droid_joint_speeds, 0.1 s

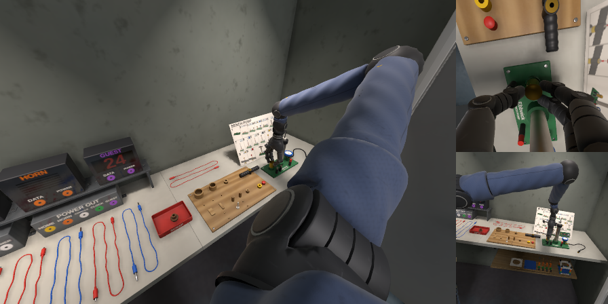R joints 31 114 -67 95 -55 16 116, 311 -956 63, 0 -1 -100, 83 -55 1, 23, tips 0 -23 176, 15 23 178, -15 22 178. Torso joints 656. Base. Head -57 33. Camera 100 -86 701, 45 -70 -55, -84 -54 0

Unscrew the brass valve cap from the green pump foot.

[-0.29, 0.09, 0.06, 0.04, 0.29, 0.12, -1.84, 0.94, 0.000, 0.000, 0.000, 0.000, 0.000, 0.000, 0.000, 0.000, 0.000, 0.000, 0.000, 0.000, 0.00, 0.00, 0.00]
